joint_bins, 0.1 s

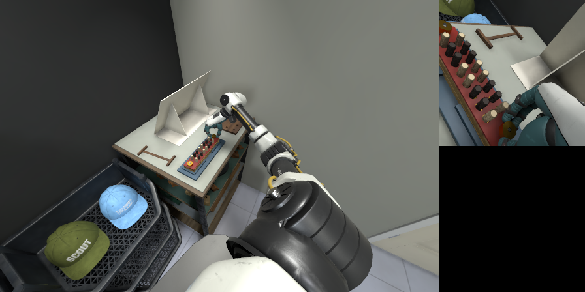R joints 27 51 81 75 -84 -47, 495 -483 69, 0 0 -100, 74 67 0, 19, tips 15 29 125, 24 63 126, 6 64 126, -10 40 66, -21 39 59. Torso joints 378. Base. Head -46 45. Camera 64 -73 603, 48 -50 -72, -72 -70 1

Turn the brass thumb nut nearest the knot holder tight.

128 128 128 128 129 129 9 129 128 127 127 129 127 128 126 128 128 128 128 128 128 128 128 128 128 128 128 128
